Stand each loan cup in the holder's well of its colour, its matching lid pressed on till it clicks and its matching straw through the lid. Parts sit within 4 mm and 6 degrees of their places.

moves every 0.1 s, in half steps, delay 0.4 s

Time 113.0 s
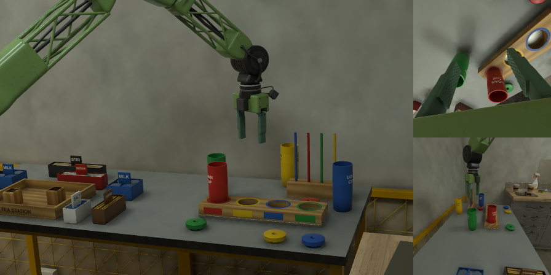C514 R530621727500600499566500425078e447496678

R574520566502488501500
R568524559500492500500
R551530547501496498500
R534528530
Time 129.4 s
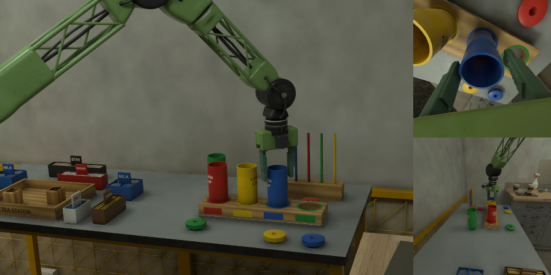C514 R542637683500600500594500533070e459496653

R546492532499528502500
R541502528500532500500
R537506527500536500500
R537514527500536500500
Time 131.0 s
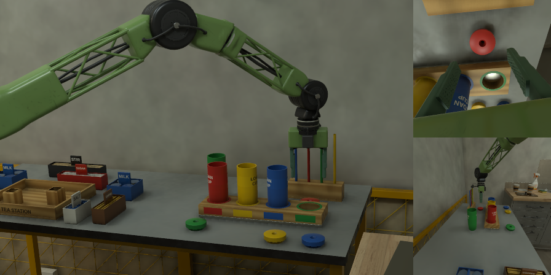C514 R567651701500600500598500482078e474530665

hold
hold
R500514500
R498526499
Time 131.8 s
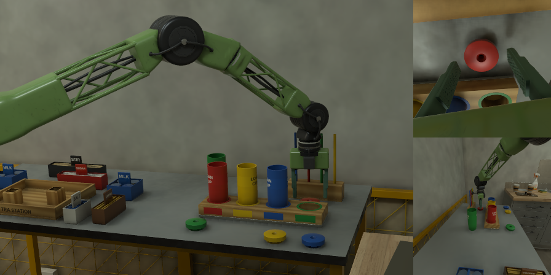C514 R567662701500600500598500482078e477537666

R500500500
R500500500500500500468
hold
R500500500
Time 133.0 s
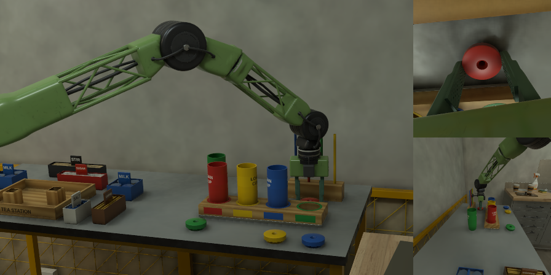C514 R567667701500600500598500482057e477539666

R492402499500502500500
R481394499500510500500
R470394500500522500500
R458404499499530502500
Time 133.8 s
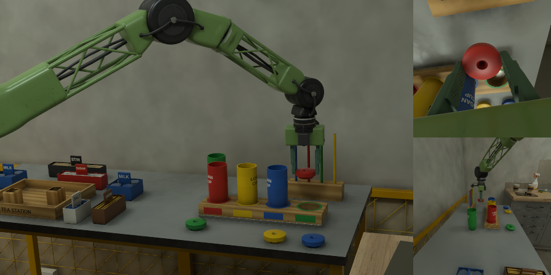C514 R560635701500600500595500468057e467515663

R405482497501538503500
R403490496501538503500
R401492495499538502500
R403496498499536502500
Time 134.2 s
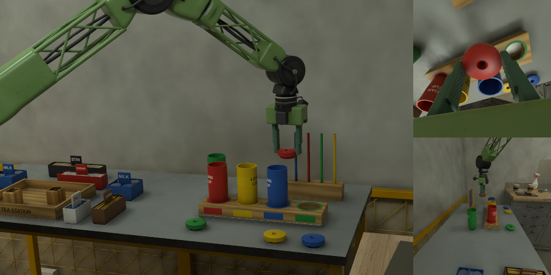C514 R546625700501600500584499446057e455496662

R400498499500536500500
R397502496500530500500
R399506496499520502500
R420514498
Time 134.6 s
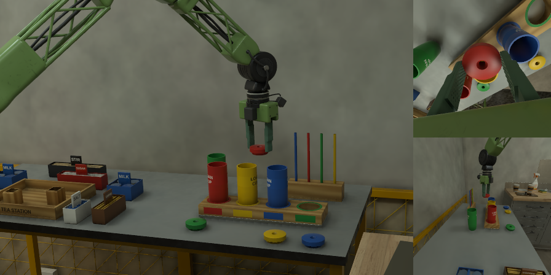C514 R523623699500600500563500422057e444483662

R447520499499502502500
R475516499
hold
hold
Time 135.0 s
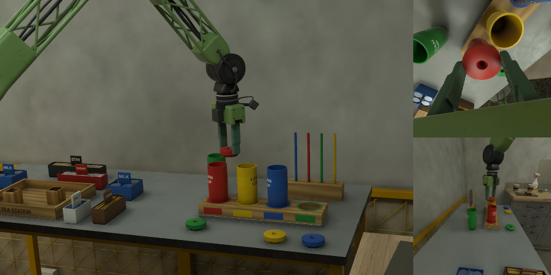C514 R504623698500600500550500413057e434474663

hold
R500504500
R499510502
R499514502
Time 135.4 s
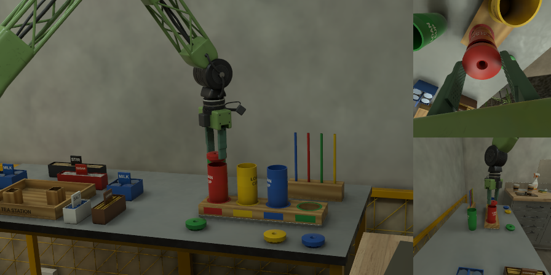C514 R499626698500600500549500413057e434474663

R500516500
R500518500
R500518500
R500518500
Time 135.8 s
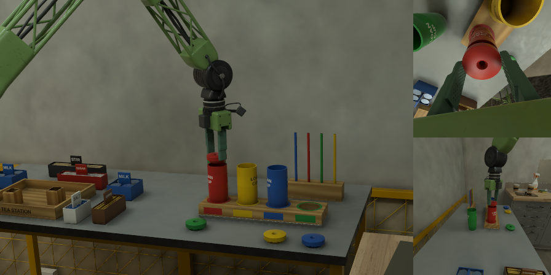C514 R499628698500600500549500413057e435475664

R500516500
R500520500
R500526500
hold
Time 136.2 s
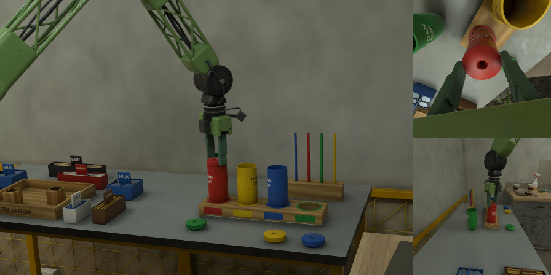C514 R499631698500600500549500413057e436477665

hold
R500514500
R500504500
R500502500
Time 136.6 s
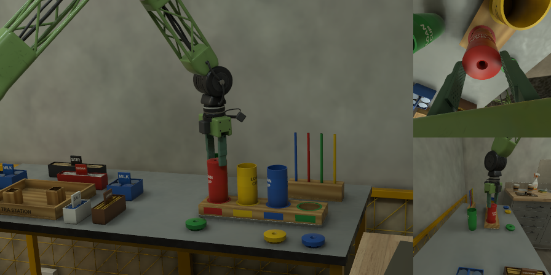C514 R499631698500600500549500413057e436477665

hold
hold
R500502500500500500514
hold
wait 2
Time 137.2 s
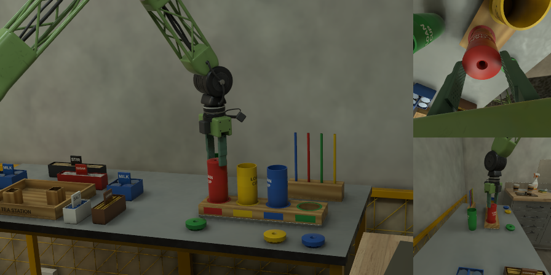C514 R499631698500600500549500413057e436477665

hold
hold
R500476500
R500454506
R499446538
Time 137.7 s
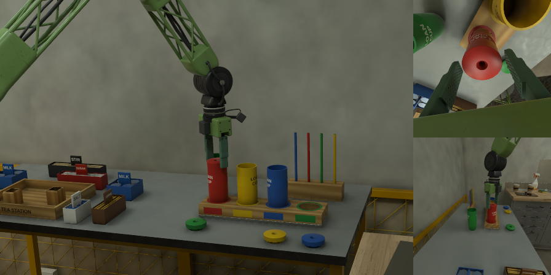C514 R499631698500600500549500413071e436477665

R501458573500500500507
R502476599
R500492603
R500518603
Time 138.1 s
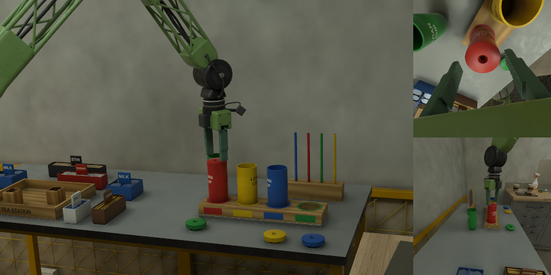C514 R499624701500600500549500413071e432473665

R498536591
R499544559
R500544528
R501528509
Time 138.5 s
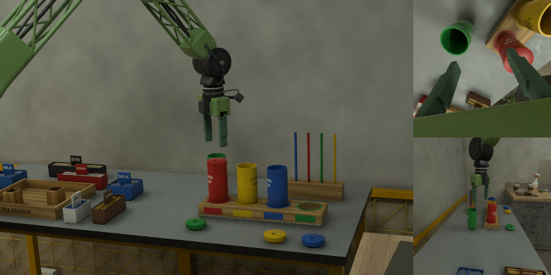C514 R499623725500600499549499413078e430478677

hold
hold
hold
R503514499
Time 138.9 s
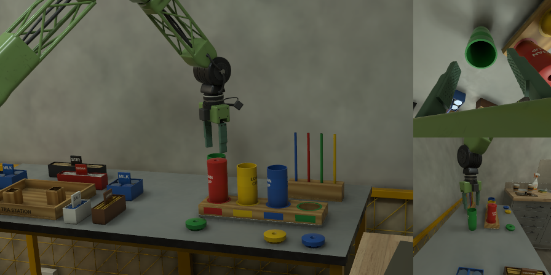C514 R499630731500600499549500413078e433485684

R501530498
R501544498
R500546500
R500538500
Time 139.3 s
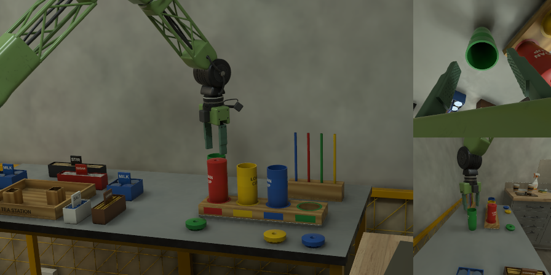C514 R499631731500600500549500413078e433485684

R500528500
R498514499
hold
hold
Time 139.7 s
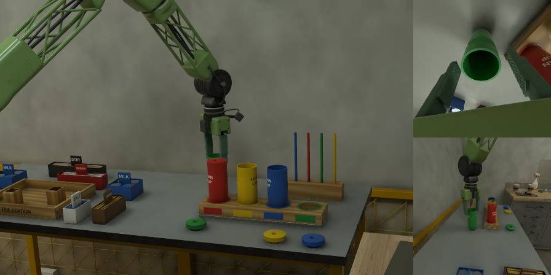C514 R499640731500600500549500413078e437490686

R500500500500500500473
hold
hold
hold
hold
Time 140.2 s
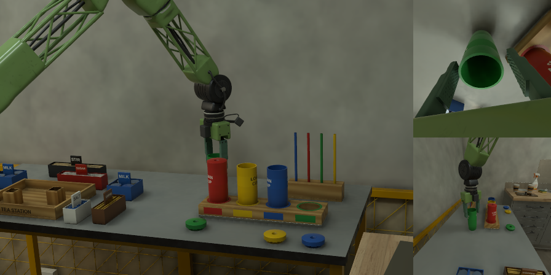C514 R499642731500600500549500413078e437491687

hold
hold
hold
R500478500
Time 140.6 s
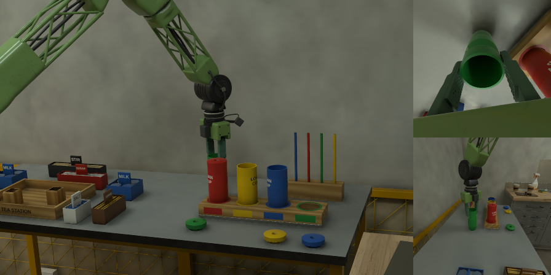C514 R499642731500600500549500413057e437491687

R502454501
R504424495
R512410490
R525404477500502500500
R538408467500504500500
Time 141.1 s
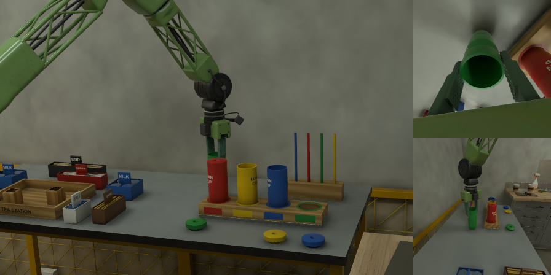C514 R499637731500600500549500413057e436489685

R551420455500504500500
R560430448500504500500
R566440443500504500500
R567446440500504500500
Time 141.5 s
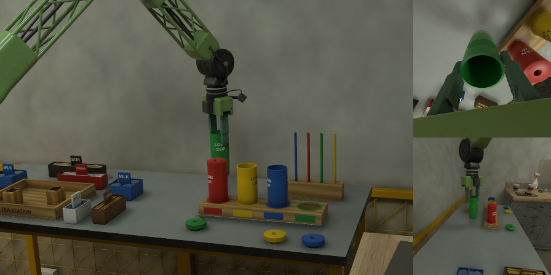C514 R504618727500600500548500412057e431479677

R571450437500506500500
R572452437
R572454437500504500500
R571454435500506500500
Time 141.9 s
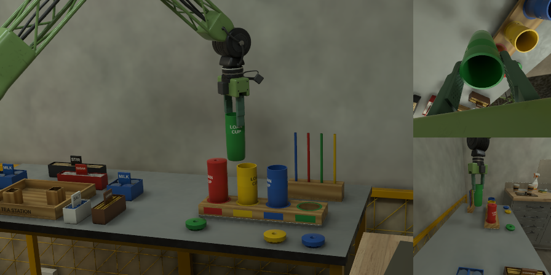C514 R519603713500600500545500411057e434476667

R571454435
R572454437500504500500
R575458436500504500500
R575470436499506497500
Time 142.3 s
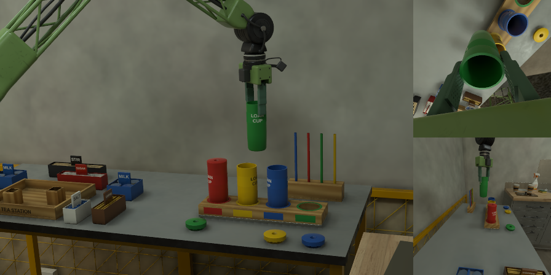C514 R535593699500600500542500409057e440477658

R571504437499506497500
R566540443500504500500
R553572456500504500500
R535592468500504500500
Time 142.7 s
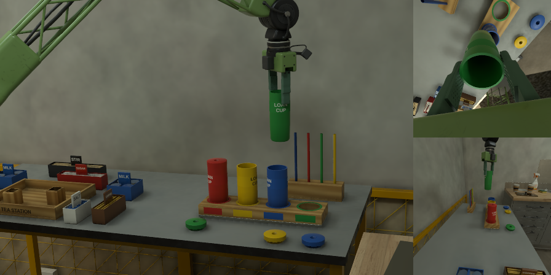C514 R549585687500600500539500408057e447481650

R520600482500504500500
R516604487500504500500
R510604491501504498500
R504596495
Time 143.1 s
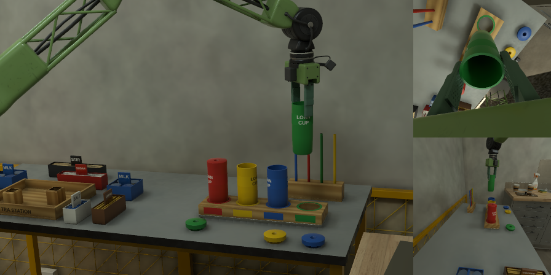C514 R560599677500600500536500407057e458492646

R503576499
R500556500
R500528500
hold
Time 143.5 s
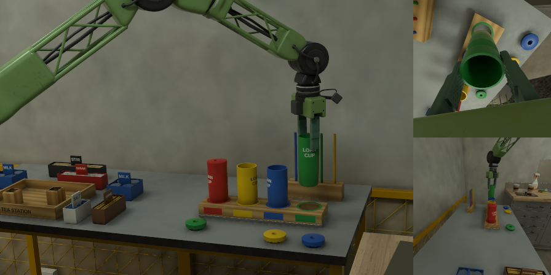C514 R563620675500600501534501406057e465502646

hold
R499508502497500501500
R497516501
R499524502
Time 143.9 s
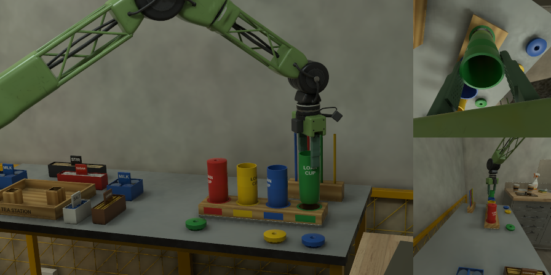C514 R563628675500600501534500406057e467506647

R500524500
R500528500
R500528500
R500524500
R500522500
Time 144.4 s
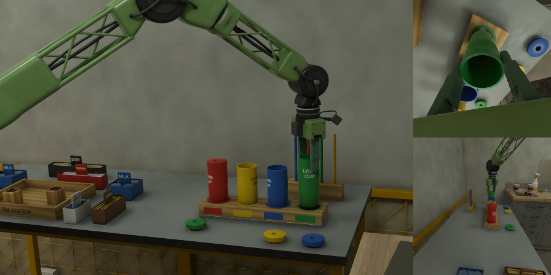C514 R563633676500600499534500406057e469508648

R500516500
R500512500
hold
hold
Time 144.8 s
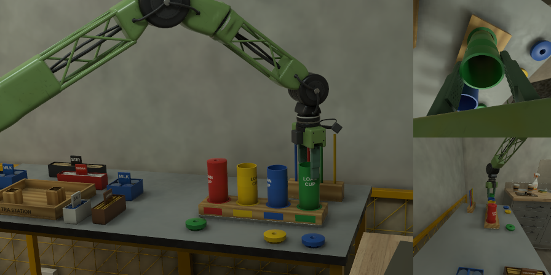C514 R563638676500600499534500406057e470511649

R500502500500500500513
hold
hold
hold
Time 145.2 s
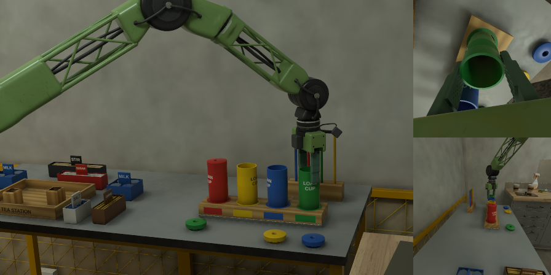C514 R563640676500600499534499406057e471512649

hold
hold
R500476500
R499448497
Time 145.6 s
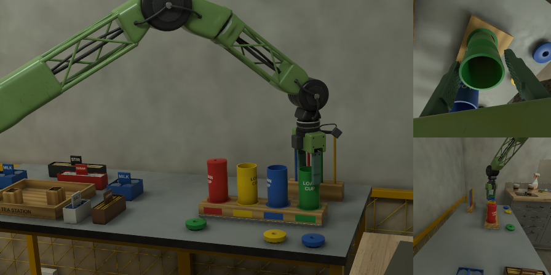C514 R563640676500600499534499406070e471512649

R498422489
R498416471500500500508
R495442438
R489478408
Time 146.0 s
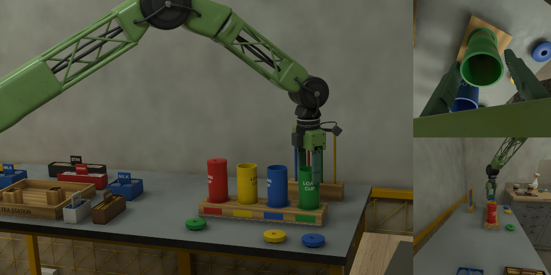C514 R563635675500600499534499406070e469509648

R490512394
R490528396
R489544402
R490560411
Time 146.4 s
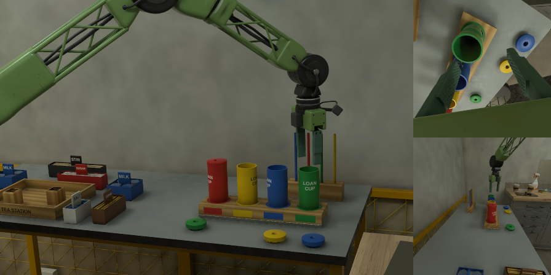C514 R561623663500600499534499406078e465500640

R493578427
R494592442
R496602460
R497600473
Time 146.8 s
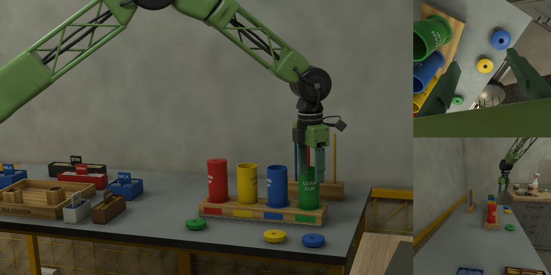C514 R559634640500600500534500406078e467500628

R500582489
R499558497
R500530500
hold
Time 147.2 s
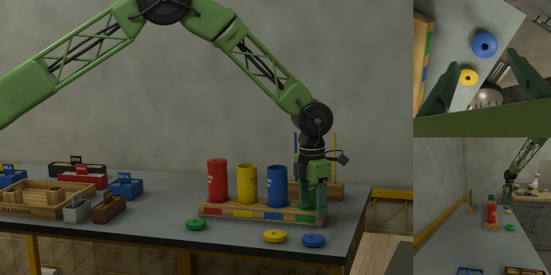C514 R558652632500600500534500406078e475510623

R500500500
hold
R500502500
R500514500
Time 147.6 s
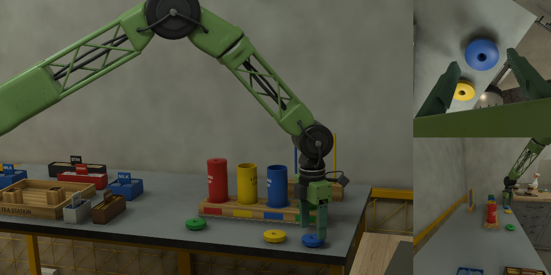C514 R558660632500600499534499406078e477515623

R500526500
R500532500
R500526500
R500514500
hold
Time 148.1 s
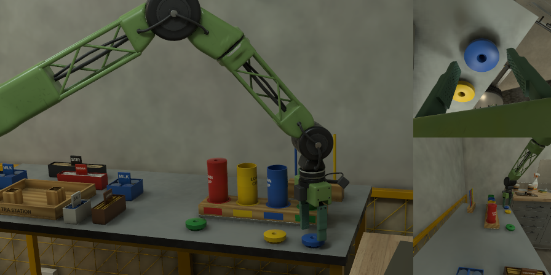C514 R558663632500600499534500406078e478517623

hold
R500500500502502501468
hold
R500500500500500500500
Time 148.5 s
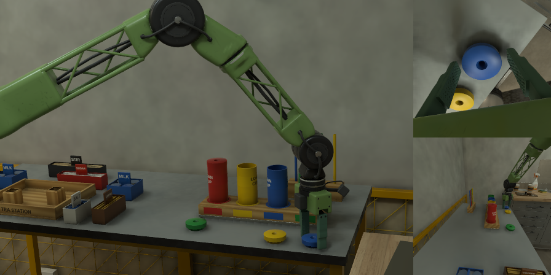C514 R558667632500600499534499406078e480519623

hold
hold
hold
hold
hold
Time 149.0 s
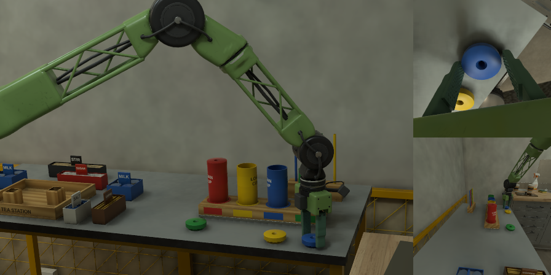C514 R558667632500600500533500406058e480519623

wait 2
R500478500
R500450500
R498418506
R494402515
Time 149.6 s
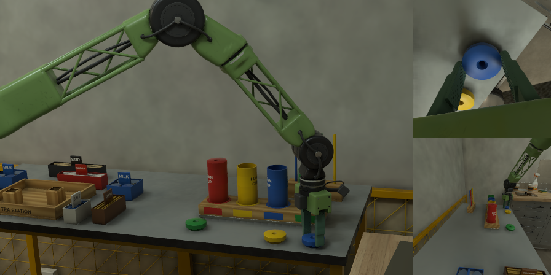C514 R558667632500600500533500406057e480519623

R488398532
R484402548
R480414565
R476426576
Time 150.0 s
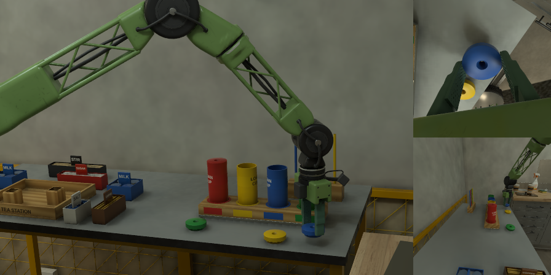C514 R558654633500600500533500406057e474509624

R472440588
R470450593
R467456599
R467462601
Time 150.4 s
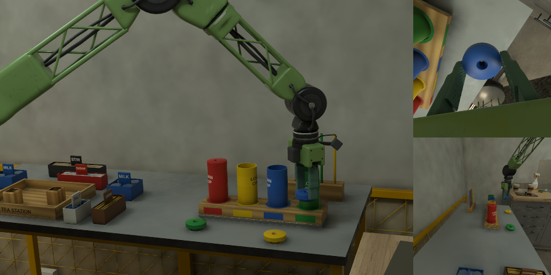C514 R554634644500600500533500406057e465497631

R467476601
R471490596
R479514569
R488530538
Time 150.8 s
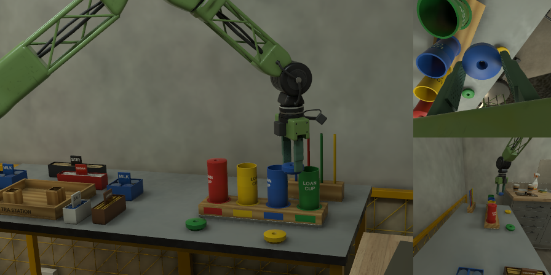C514 R547624665500600500533500406057e457490643

R496526516
R498508506
hold
hold
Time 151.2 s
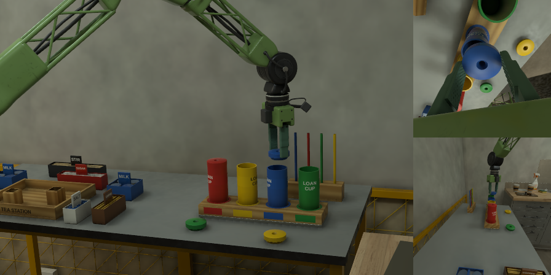C514 R542624682500600499533500406057e455491652

R499506497
R499512497
R498518499
R500520500
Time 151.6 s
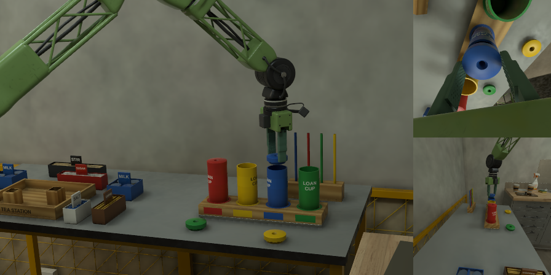C514 R541626683500600500533500406057e455491652

R500518500
R500516500
R500516500
R500516500
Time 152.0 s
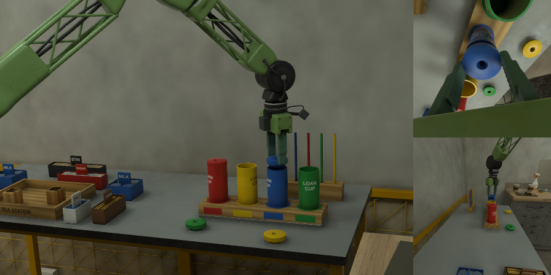C514 R541629683500600500533500406057e457493653

R500520500
R500524500
R500526500
R500524500
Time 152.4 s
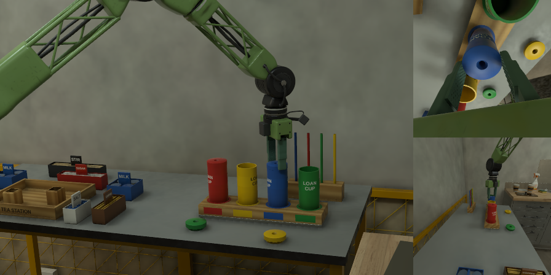C514 R541631683500600500533500406057e457494653

R500514500
R500506500
R500504500
hold
hold
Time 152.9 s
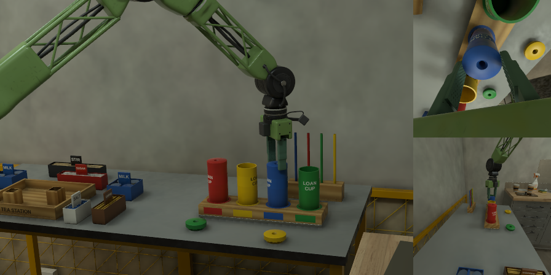C514 R541631683500600500533500406057e457494653

R500500500
hold
hold
hold
R500500500500500500514
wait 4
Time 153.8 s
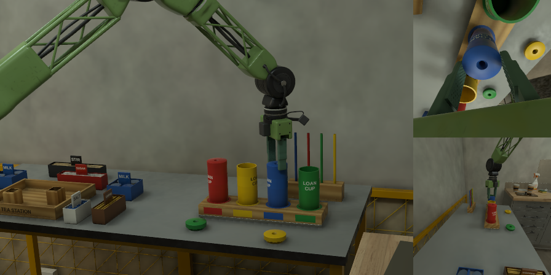C514 R541631683500600500533500406058e457494653

hold
R500480500
R498460493
R492450463
R490456430500500500507
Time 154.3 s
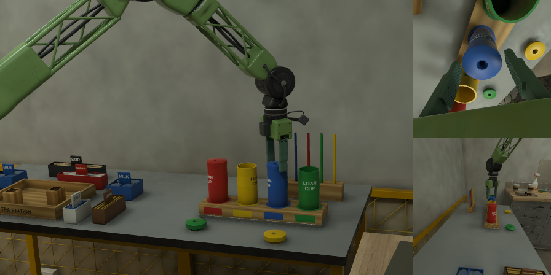C514 R541631683500600500533500406071e457494653

R486468407
R483486398
R485508398
R485528403
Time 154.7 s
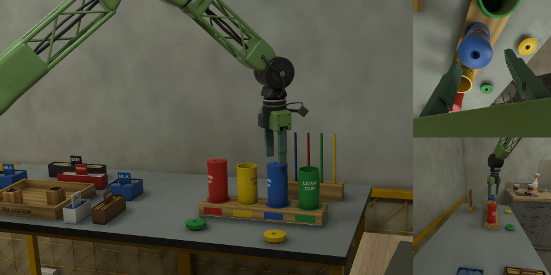C514 R540622675500600500533500406074e454487647

R486556418
R490578434
R493596455
R495602468
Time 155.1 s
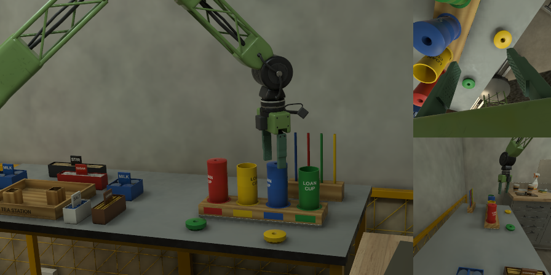C514 R537623654500600500533500406078e453482635

R496602482
R499598491
R500580496
R499558497
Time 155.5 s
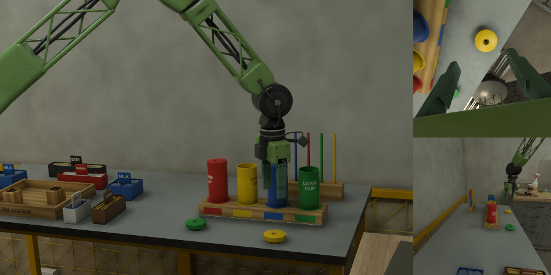C514 R535645642500600500533500406078e461491630

R500528500
R500510500
hold
hold
